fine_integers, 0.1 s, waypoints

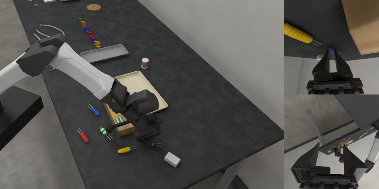R 251 -87 129, 21 69 -69, -57 66 49, 75. L 620 445 13, 62 19 -76, -29 96 0, 16. Camera 750 -98 780, -22 69 -69, 92 38 8
25054,-8728,12929,-6804,24652,9221,7500,61951,44471,1335,-3631,24182,1326,1649

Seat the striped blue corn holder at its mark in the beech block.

25040,-8709,12928,-6815,24651,9224,7500,61687,44493,1770,-3645,24183,1356,721
